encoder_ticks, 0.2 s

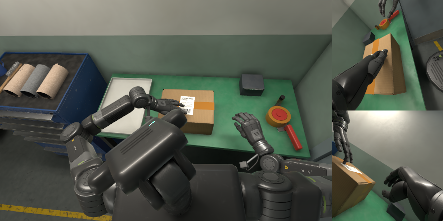R joints 43 87 -99 134 -83 -53 138, 354 -245 185, 75 31 -58, 53 22 82, 16, tips 15 31 124, 21 63 126, 4 62 125, -12 62 122, -28 65 109. L joints 58 42 -64 113 75 -69 -11, 400 79 151, -2 6 -100, -29 95 6, 21, tips 55 -104 74, 27 -143 97, 15 -136 116, -17 -145 97, -40 -123 85. Torso joints 329. Base. Camera -51 -33 945, 53 12 -84, 4 -99 -12
2541,3035,919,3570,1101,1443,3620,16,15,31,124,21,63,126,4,62,125,-12,62,122,-28,65,109,2710,2524,1325,3329,2899,1266,1927,21,55,-104,74,27,-143,97,15,-136,116,-17,-145,97,-40,-123,85,329,0,0,2048

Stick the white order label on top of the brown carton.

2541,3035,919,3570,1101,1443,3620,17,15,31,124,21,63,126,4,62,125,-12,63,122,-28,65,109,2797,2507,1347,3328,2967,1189,1956,21,55,-104,74,27,-144,97,12,-141,113,-17,-145,97,-40,-123,85,329,0,0,2048
